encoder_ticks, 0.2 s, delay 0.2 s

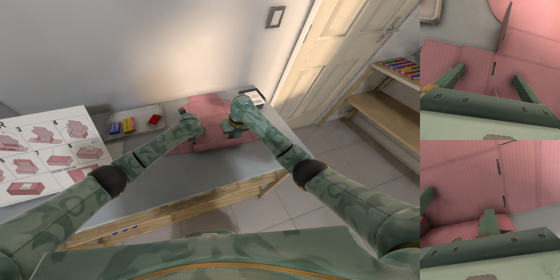R joints 44 14 -39 85 71 -122 71, 533 -138 827, 15 2 -99, 13 -99 0, 0. L joints 50 8 -60 74 41 -93 90, 582 57 798, 49 7 -87, 14 -99 0, 108. Torso joints 329. Base. Camera 140 -5 1356, 58 -4 -81, -8 -100 0
2551,2211,1606,3011,2857,666,2854,0,2613,2134,1370,2889,2512,993,3068,108,329,0,0,2048

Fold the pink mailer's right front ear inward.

2555,2209,1606,3002,2856,670,2848,0,2607,2135,1357,2873,2493,1024,3065,108,329,0,0,2048
